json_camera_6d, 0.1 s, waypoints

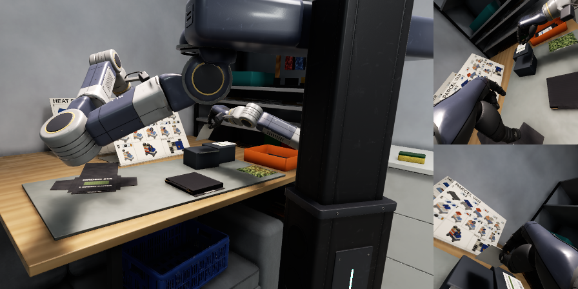R -27 -78 1220, -44 56 70, -38 -83 42, 0, tips 15 42 123, 17 53 124, 6 45 63, -10 43 56, -22 42 51. L -256 -68 993, 1 93 36, -31 34 -89, 50, tips 15 -2 125, 15 -92 126, 6 -44 74, -10 -41 66, -22 -39 59. Base. Camera 363, 4 -98 -20
{"right": {"position": [-0.027, -0.078, 1.220], "rotation": [-0.815, 0.082, -0.574, -0.376, -0.827, 0.417], "gripper": 0.000, "thumb": [0.015, 0.042, 0.123], "index": [0.017, 0.053, 0.124], "middle": [0.006, 0.045, 0.063], "ring": [-0.010, 0.043, 0.056], "little": [-0.022, 0.042, 0.051]}, "left": {"position": [-0.256, -0.068, 0.993], "rotation": [0.950, 0.104, -0.295, -0.312, 0.344, -0.885], "gripper": 0.050, "thumb": [0.015, -0.002, 0.125], "index": [0.015, -0.092, 0.126], "middle": [0.006, -0.044, 0.074], "ring": [-0.010, -0.041, 0.066], "little": [-0.022, -0.039, 0.059]}, "base": [0.000, 0.000, 0.000]}

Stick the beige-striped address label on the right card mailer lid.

{"right": {"position": [-0.026, -0.078, 1.221], "rotation": [-0.815, 0.083, -0.573, -0.377, -0.828, 0.416], "gripper": 0.000, "thumb": [0.016, 0.049, 0.120], "index": [0.018, 0.045, 0.121], "middle": [0.006, 0.045, 0.063], "ring": [-0.010, 0.043, 0.056], "little": [-0.022, 0.042, 0.051]}, "left": {"position": [-0.256, -0.069, 0.993], "rotation": [0.949, 0.105, -0.297, -0.315, 0.345, -0.884], "gripper": 0.049, "thumb": [0.015, -0.002, 0.125], "index": [0.015, -0.091, 0.126], "middle": [0.006, -0.044, 0.074], "ring": [-0.010, -0.041, 0.066], "little": [-0.021, -0.039, 0.059]}, "base": [0.000, 0.000, 0.000]}
